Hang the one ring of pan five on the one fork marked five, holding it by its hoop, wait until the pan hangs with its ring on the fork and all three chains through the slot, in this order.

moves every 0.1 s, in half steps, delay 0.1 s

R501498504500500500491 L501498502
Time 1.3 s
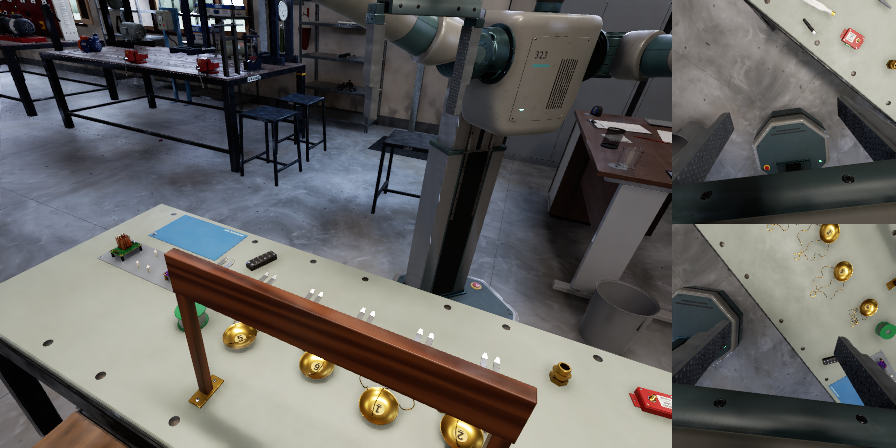C531 R528534388500600500405500468128e483484459 L672550368500600500405500468128e724509431

R489508503500502500500
R470526501500508500481e491514510
R441550501500514500500e480534519 L501498504
R416570500500520500491e471556527
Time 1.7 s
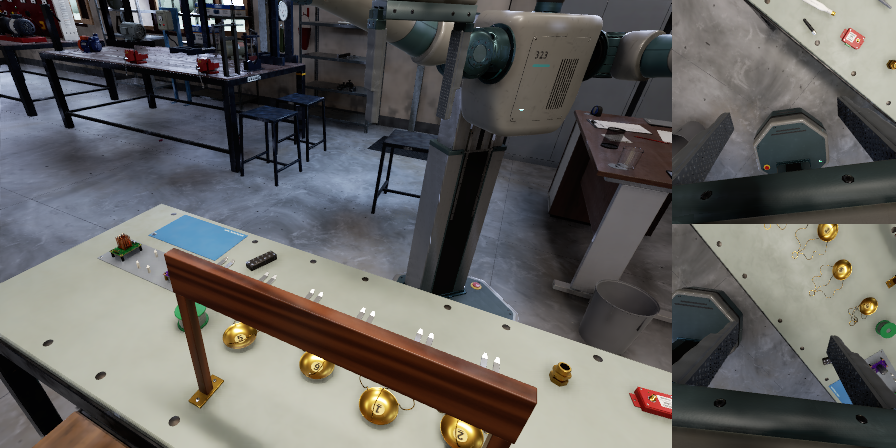C531 R524538388501600500404501471109e482487460 L672550368500600500405500468128e724509431

R402586499500526500500e468568530
R396596498499528502491e475548534
R394600499499528502500
R394602499499528504490
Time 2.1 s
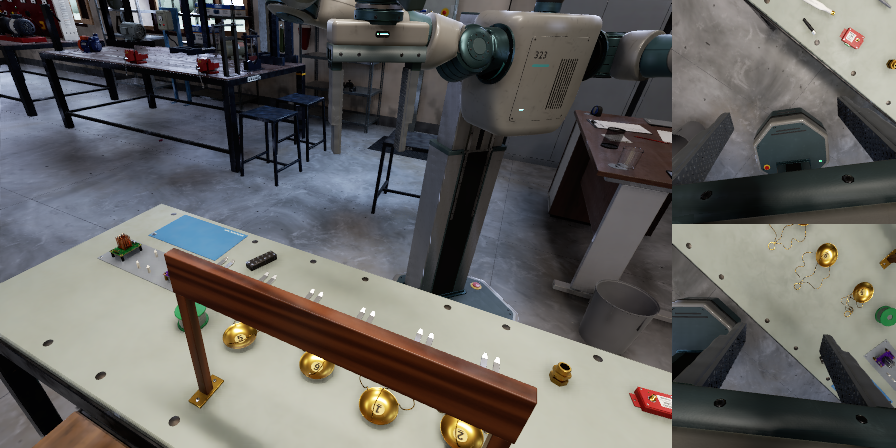C531 R508553387501600500401501485091e477495466 L672550368500600500405500468128e724510431

R396604500499530502500
R398608500499530502491
R398610500499530502500
R402614499499528502491
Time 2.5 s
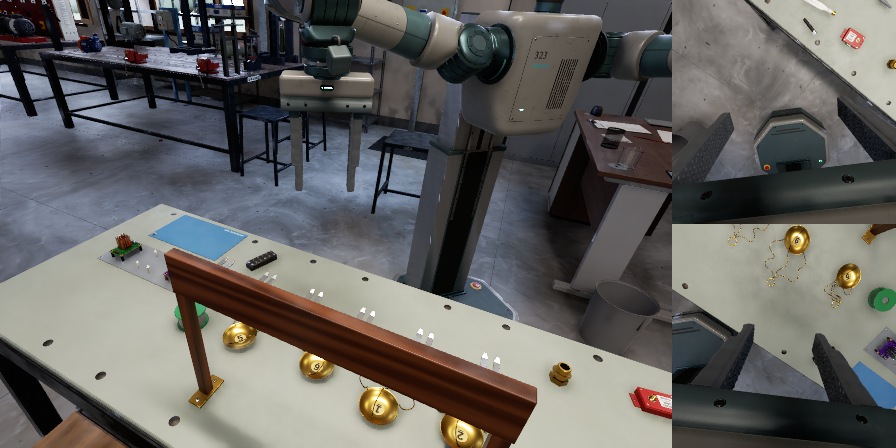C531 R492570386501600500400501501072e476495470 L672550369500600500405500468128e724510431

R406614499499528502500
R413618499499528502493
R416620500499530504500
R422624501499530504500
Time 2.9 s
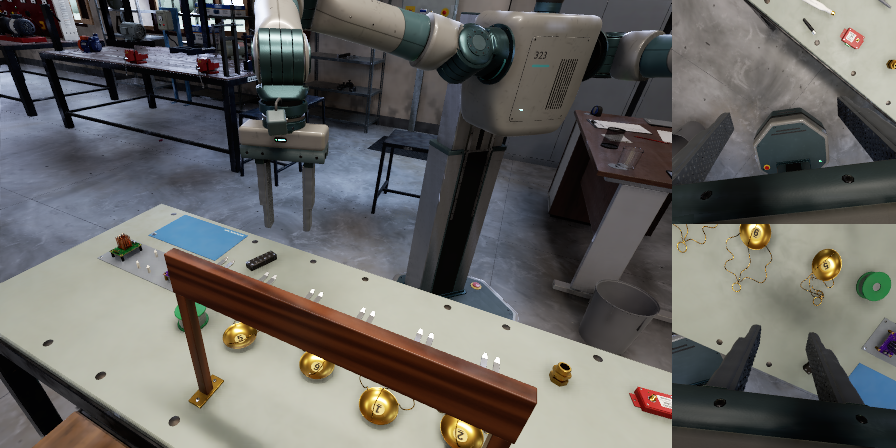C531 R477589386501600500401501517056e475499469 L672550368500600500405500468128e724510431

R429628499499526502500
R439632500499522502500
R452628500499516502500
R464620502
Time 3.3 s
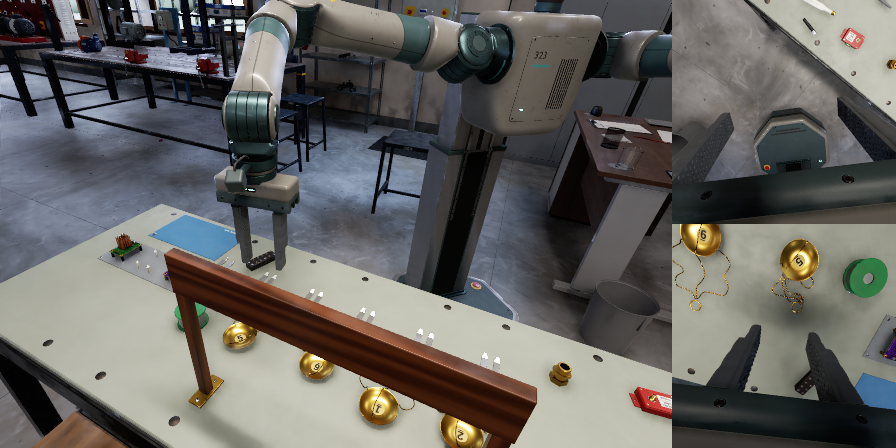C531 R468607386501600501404501529056e475505465 L672550368500600500405500468128e724510431

R477602501
R487580502
R495552503
hold
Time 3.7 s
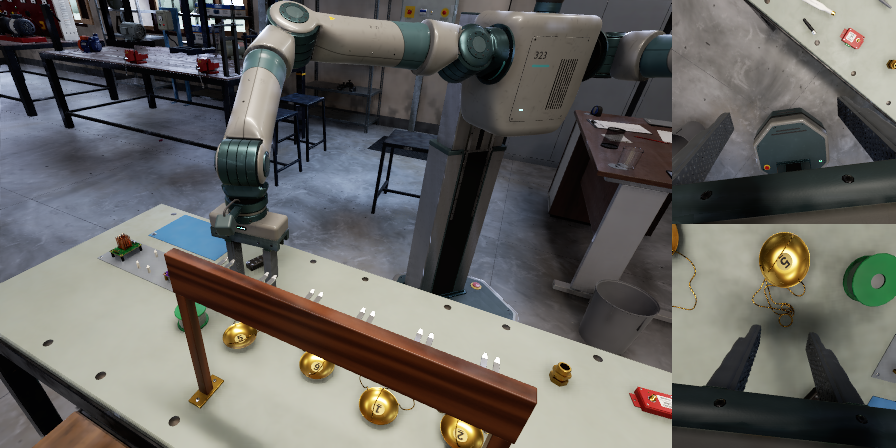C531 R464624385500600501405500531056e476514460 L672550368500600500405500468128e724510431

R501510502
hold
hold
hold
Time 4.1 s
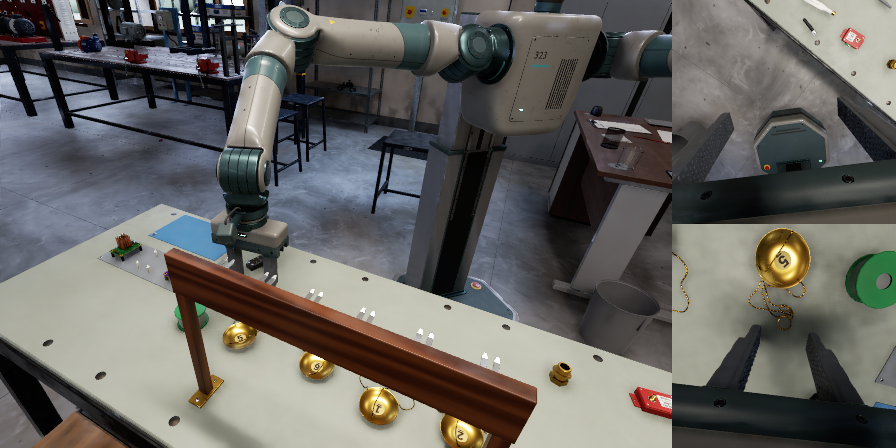C531 R464626386500600500405500531056e476516459 L672550368500600500405500468128e724510431

hold
hold
R503494503
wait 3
R501496502
hold
hold
R501498502500500500497
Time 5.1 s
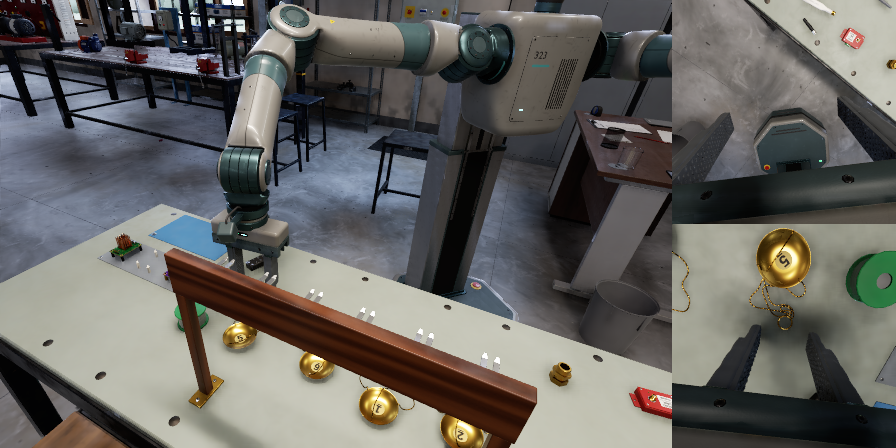C531 R464626386500600500405500531056e476515459 L672550368500600500405500468128e724510431

R501502502498502499496
R501506502498504499497
R501508502500506500500
R502508501500506500497
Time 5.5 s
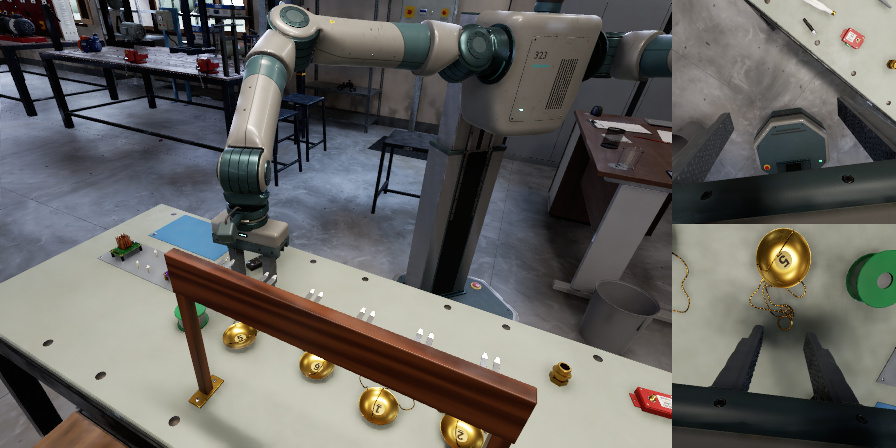C531 R464627386500600500405500532050e476516459 L672550368500600500405500468128e724510431

R502510501500506500500
R502508501500506500497
R501508502500506500500
R501508502499506502497
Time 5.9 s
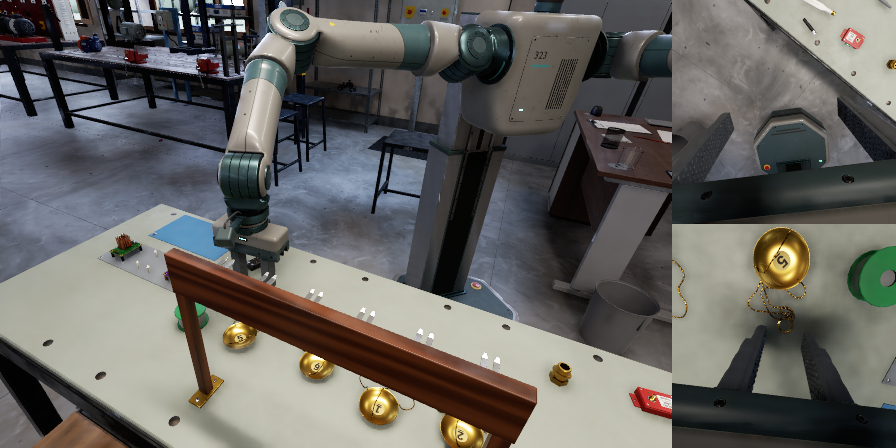C531 R464628385500600500407500535044e476517458 L672550368500600500405500468128e724510431

R501508502
R501508502500502500497
R501508502
R501506502500500500497
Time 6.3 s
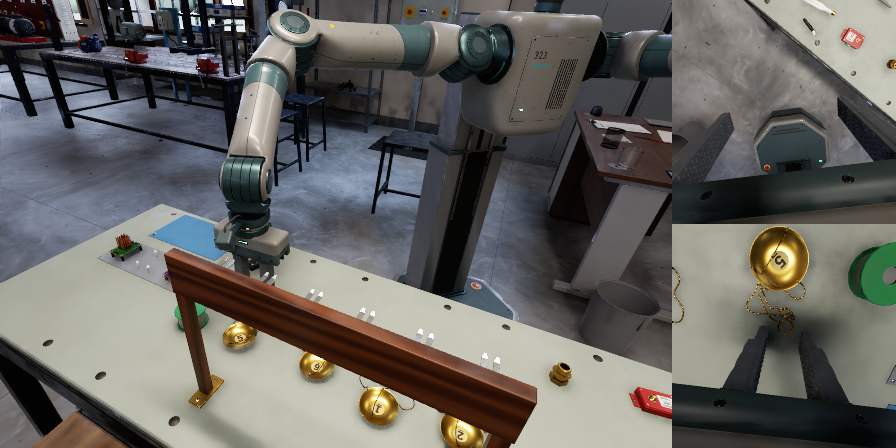C531 R464630385500600500407500537038e476518458 L672550368500600500405500468128e724510431

R501506502
R501506502500500500497
R501506502
R501496502500500500497
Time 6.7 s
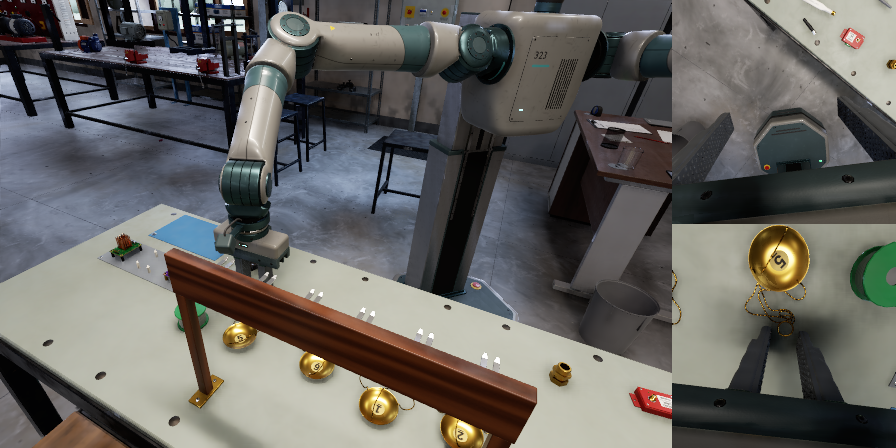C531 R464631385500600500407500537032e476518457 L672550368500600500405500468128e724510431

hold
hold
hold
hold
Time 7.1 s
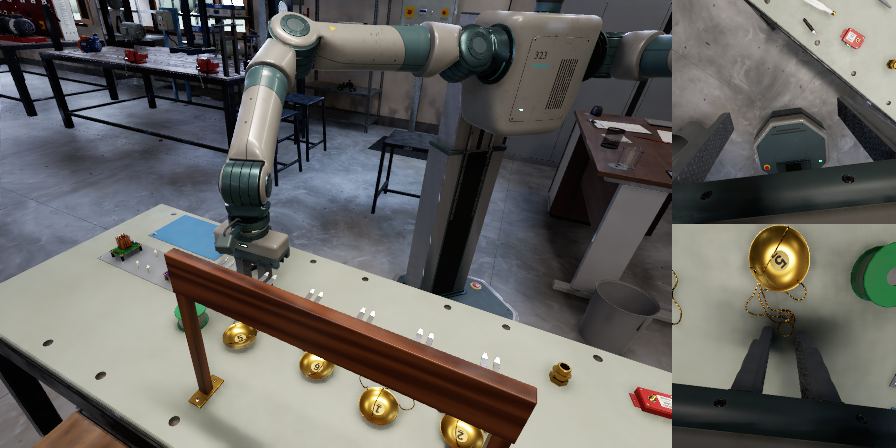C531 R464631385500600500407500537029e476519457 L672550368500600500405500468128e724510431

hold
R501498498498500499497
R497498495
R498498493
R499496496500500500497
